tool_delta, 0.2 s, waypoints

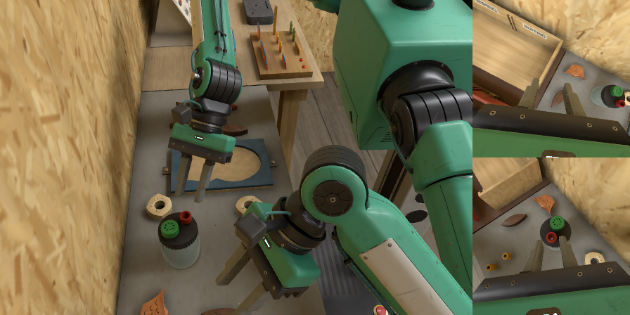R -85 573 468, -25 76 -60, -93 -2 36, 29. L -2 500 235, -53 81 -24, -41 0 91, 42. Camera 729, 0 71 70, 100 0 0

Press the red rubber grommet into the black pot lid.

R502500453500499500500 L500500500
